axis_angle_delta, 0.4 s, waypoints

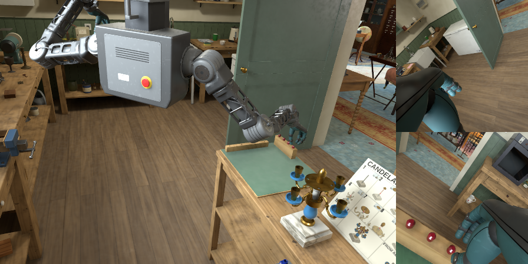R 551 -582 108, 0 1 -100, 71 -71 -1, 24, tips 15 27 124, 24 67 126, 6 67 125, -10 40 66. L 325 501 572, 0 0 -100, -100 0 0, 96, tips 15 12 123, 21 -106 124, 4 -106 125, -13 -107 122. Base. Camera -964 -666 861, 81 36 -46, 43 -90 6

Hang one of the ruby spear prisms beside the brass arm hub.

right position: 0.4 0.1 -2.3; rotation: -0.71 -0.67 -0.21 0.2; gripper: 2.4; thumb: 0.0 0.0 0.0; index: 0.0 0.0 0.0; middle: 0.0 0.0 0.0; ring: 0.0 0.0 0.0
left position: 0.0 0.0 0.0
